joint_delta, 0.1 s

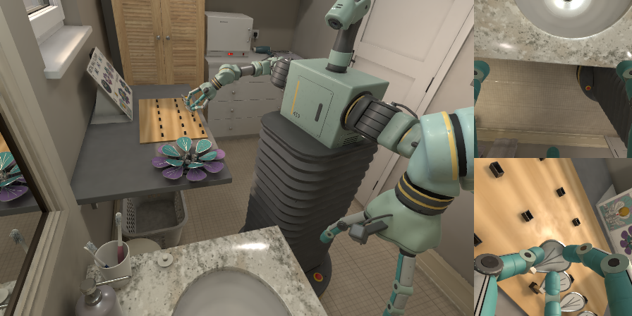R joints 106 128 -115 126 -131 45 -113, 299 -581 96, 73 -14 -67, 17 -91 37, 26, tips 0 -19 146, 19 10 146, -19 11 146. L joints 114 78 -88 104 -141 150 -100, 373 476 276, 0 0 -100, 40 -91 0, 142, tips 0 82 147, 71 -41 147, -71 -41 147. Torso joints 348. Base. Camera 720 563 645, -44 -69 -58, -87 48 9

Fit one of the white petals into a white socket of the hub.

R465455618545487645558485t500510496i486493493m514492493 L500500500499500501499500 B500500500
